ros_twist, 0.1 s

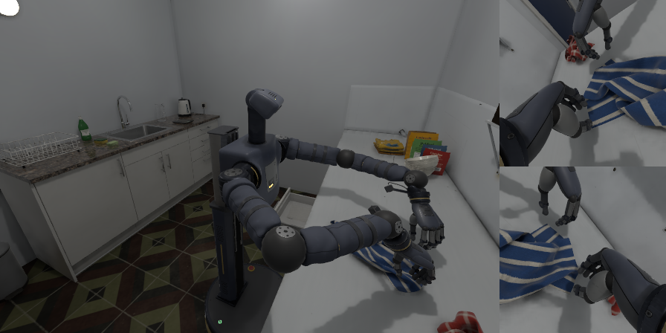R 620 -160 947, 3 2 -100, 92 39 3, 24, tips 15 28 124, 21 66 125, 4 66 125, -13 67 122, -28 69 109. L 672 14 944, 3 -4 -100, -41 91 -5, 28, tips 15 -25 124, 21 -68 126, 4 -69 125, -12 -69 122, -28 -71 109. Base. Camera 417 -806 1525, -41 82 -41, 90 44 -1

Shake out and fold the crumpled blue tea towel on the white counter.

right_twist: {linear: {x: 0.004, y: 0.014, z: -0.068}, angular: {x: -0.03, y: 0.00, z: -0.08}}
right_gripper: {position: 0.024}
right_thumb: {thumb_x: 0.000, thumb_y: 0.000, thumb_z: 0.000}
right_index: {index_x: 0.000, index_y: 0.000, index_z: 0.000}
right_middle: {middle_x: 0.000, middle_y: 0.000, middle_z: 0.000}
right_ring: {ring_x: 0.000, ring_y: 0.000, ring_z: 0.000}
right_little: {little_x: 0.000, little_y: 0.000, little_z: 0.000}
left_twist: {linear: {x: -0.002, y: -0.037, z: -0.067}, angular: {x: 0.05, y: 0.09, z: -0.60}}
left_gripper: {position: 0.028}
left_thumb: {thumb_x: 0.000, thumb_y: 0.000, thumb_z: 0.000}
left_index: {index_x: 0.000, index_y: 0.000, index_z: 0.000}
left_middle: {middle_x: 0.000, middle_y: 0.000, middle_z: 0.000}
left_ring: {ring_x: 0.000, ring_y: 0.000, ring_z: 0.000}
left_little: {little_x: 0.000, little_y: 0.000, little_z: 0.000}
cmd_vel: {linear: {x: 0.000, y: 0.000}, angular: {z: 0.00}}
